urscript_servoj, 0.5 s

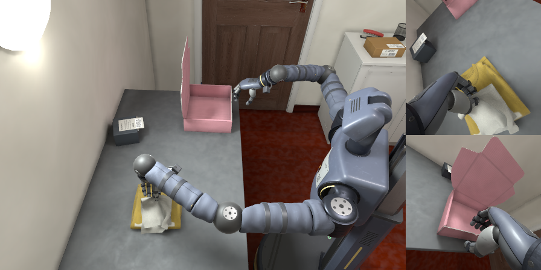R joints 92 71 -71 122 65 -77 52, 524 -287 965, 17 0 -99, 98 1 17, 39, tips 15 20 124, 21 74 125, 4 74 125, -13 75 122, -28 76 109. L joints 91 28 -75 41 92 -91 -53, 670 293 877, -15 33 -93, -38 85 36, 0, tips 16 -42 123, 22 -55 126, 4 -53 125, -13 -48 122, -28 -50 110. Torso joints 533. Base. Camera 255 853 1879, 27 -66 -70, -92 -39 1
servoj([1.5975, 1.2310, -1.2325, 2.1357, 1.1371, -1.3520, 0.9014]) # right
rq_move(151) # right
set_thumb([0.015, 0.020, 0.124]) # right
set_index([0.021, 0.074, 0.125]) # right
set_middle([0.004, 0.074, 0.125]) # right
set_ring([-0.013, 0.075, 0.122]) # right
set_little([-0.028, 0.076, 0.109]) # right
servoj([1.5883, 0.4972, -1.3126, 0.7143, 1.5992, -1.5907, -0.9276]) # left
rq_move(255) # left
set_thumb([0.016, -0.042, 0.123]) # left
set_index([0.022, -0.055, 0.126]) # left
set_middle([0.004, -0.053, 0.125]) # left
set_ring([-0.013, -0.048, 0.122]) # left
set_little([-0.028, -0.050, 0.110]) # left
set_torso([0.533])
set_base([0.000, 0.000, 0.0000])

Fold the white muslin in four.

set_index([0.021, 0.073, 0.125]) # right
set_middle([0.004, 0.073, 0.125]) # right
servoj([1.5569, 0.4670, -1.3208, 0.6923, 1.5754, -1.5653, -0.9266]) # left
set_thumb([0.017, -0.056, 0.117]) # left
set_index([0.020, -0.043, 0.121]) # left
set_middle([0.004, -0.050, 0.123]) # left
set_little([-0.028, -0.051, 0.110]) # left
set_base([0.000, 0.000, -0.0001])
